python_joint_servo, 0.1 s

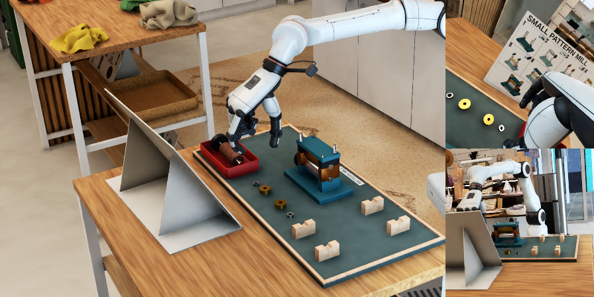R joints 0 14 80 -1 60 -39, 717 71 125, -1 2 -100, 95 31 -1, 47, tips 21 16 177, 22 107 169, 9 62 105, -14 57 94, -31 56 84. Torso joints 334. Camera 970 1722 994, -9 -88 -46, -99 14 -8
arm.servo_j([-0.007, 0.250, 1.401, -0.025, 1.042, -0.678])
arm.gripper.move(0.047)
arm.move_thumb(0.021, 0.016, 0.177)
arm.move_index(0.022, 0.107, 0.169)
arm.move_middle(0.009, 0.062, 0.105)
arm.move_ring(-0.014, 0.057, 0.094)
arm.move_little(-0.031, 0.056, 0.084)
torso.move(0.334)

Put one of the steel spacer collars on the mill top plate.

arm.servo_j([-0.007, 0.258, 1.507, 0.041, 0.888, -0.666])
arm.gripper.move(0.035)
arm.move_thumb(0.021, 0.025, 0.168)
arm.move_index(0.024, 0.097, 0.156)
arm.move_little(-0.030, 0.056, 0.084)
